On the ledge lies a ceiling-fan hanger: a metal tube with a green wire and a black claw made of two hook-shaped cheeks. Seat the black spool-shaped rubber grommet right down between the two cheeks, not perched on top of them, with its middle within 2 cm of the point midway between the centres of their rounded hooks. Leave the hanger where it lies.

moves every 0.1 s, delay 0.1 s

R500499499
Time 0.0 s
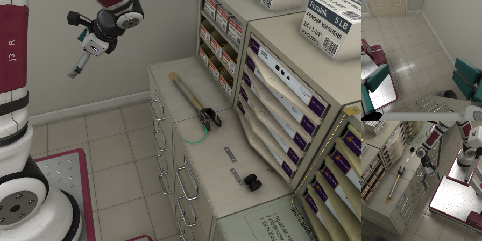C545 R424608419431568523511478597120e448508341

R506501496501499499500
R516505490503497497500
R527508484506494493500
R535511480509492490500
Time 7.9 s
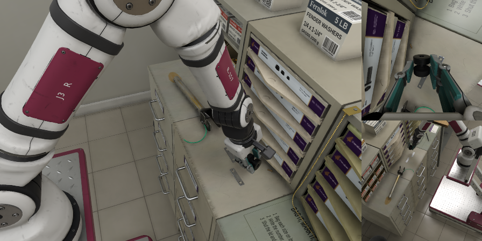C545 R545654365536592516435537434033e483524333

R493493518496484494500
R492495518496483495500
R493496518495483495500
R493497518495483495500
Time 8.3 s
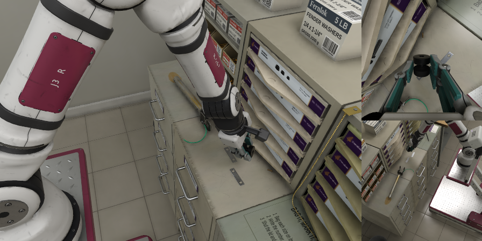C545 R542652373539590520458537417033e478522340

R493498518495483496500
R493499517494483497500
R493499517495483498500
R492500518495483499500
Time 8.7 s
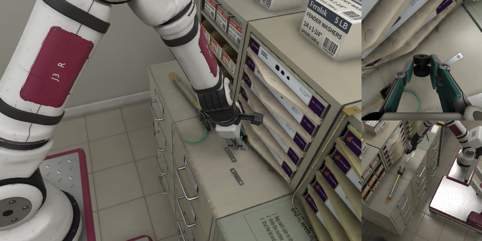C545 R540651380539589523480532407033e475522345

R492501517495483501500
R492501517496482502500
R493501517497482503500e528511466
R493502517497483505500e531518468
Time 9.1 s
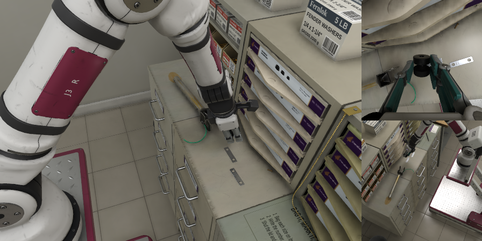C545 R536653389530592525509524403033e482524337

R492502517498483507500e534524466
R492502517499484508500e533528470
R492503517499485509500
R492504517499486510500
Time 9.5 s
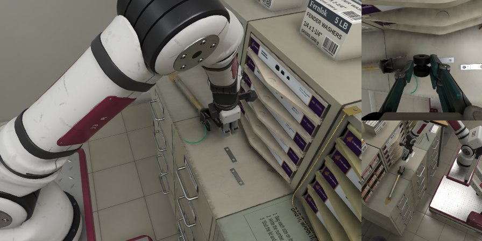C545 R533654396516595527528522407033e496534323

R493504514499489510500
R494504511499493509500
R495502507500497506500
R498500503
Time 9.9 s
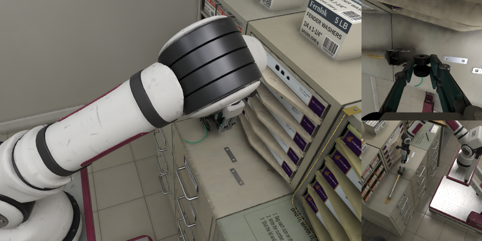C545 R530657403496596526540526412033e506547319

hold
hold
R499502503
R498505507499499500500
R497507508498497502500
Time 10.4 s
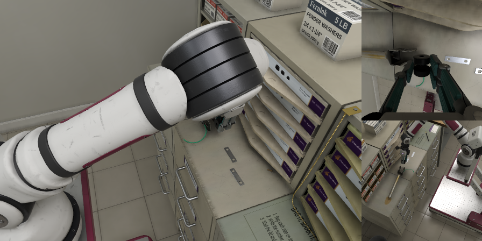C545 R529657404496596527540526412033e507548319

R496507508499498502500
R496507508500499502500
R496507509
R495508508
